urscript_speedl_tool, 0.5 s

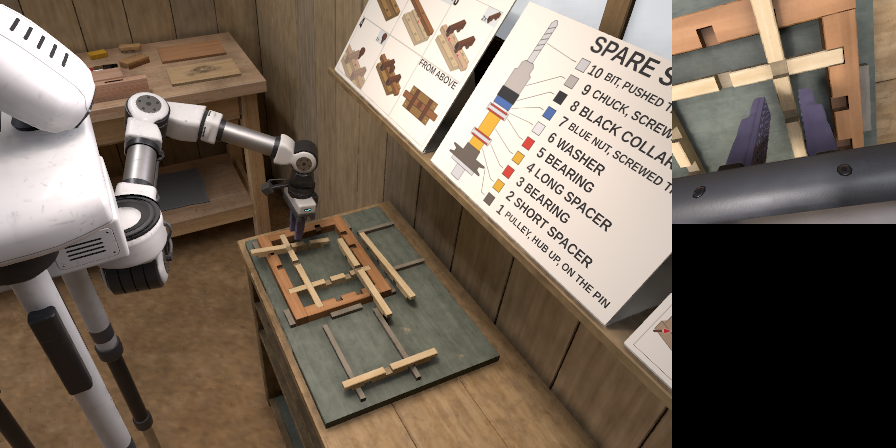R -108 889 1068, -14 99 -5, -39 0 92, 27. Base. Camera 1770, 0 63 78, 100 0 0

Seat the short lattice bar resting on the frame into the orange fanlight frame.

speedl(in_tool([-0.018, -0.003, 0.083, 0.00, -0.02, 0.00]), a=5)
rq_move(193)
set_base([0.000, 0.000, 0.000])
